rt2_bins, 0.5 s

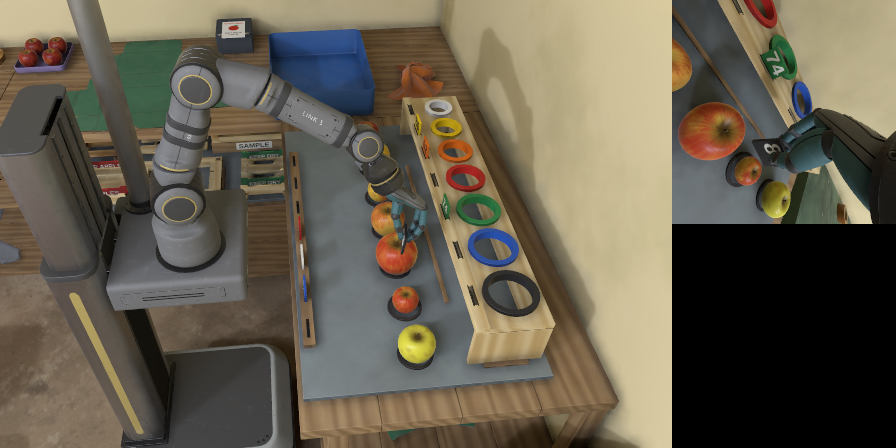R 506 -94 161, -12 -33 -94, 99 -6 -11, 0, tips 13 31 104, 17 45 105, 4 44 106. Base. Camera 279 -925 1028, 7 71 -70, 99 -10 0

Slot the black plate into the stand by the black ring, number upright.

0 183 58 146 129 105 136 255 128 128 128 128 128 128 128 128 128 128 128 128
